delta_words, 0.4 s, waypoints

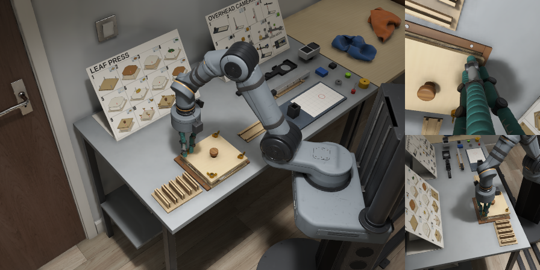R -48 1196 1110, 0 100 1, -98 0 -20, 19. Base. Camera 2057, 1 71 71, 100 -1 0

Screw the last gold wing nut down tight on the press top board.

R left 1 cw 6 close 9 B500500500
